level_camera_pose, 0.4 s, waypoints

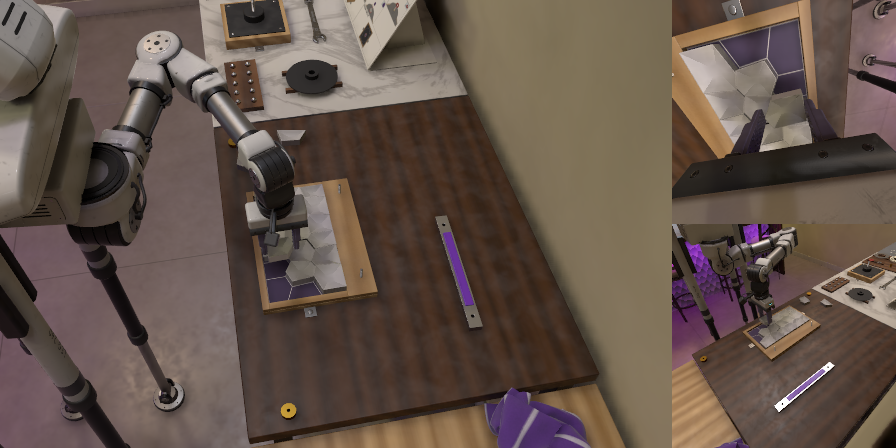R -109 1081 801, 0 100 1, -98 0 -21, 53. Base. Camera 1154, 0 78 62, 100 0 0
R473770450500600501402500479053 B500500500

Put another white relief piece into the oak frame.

R471773447501600500402501481043
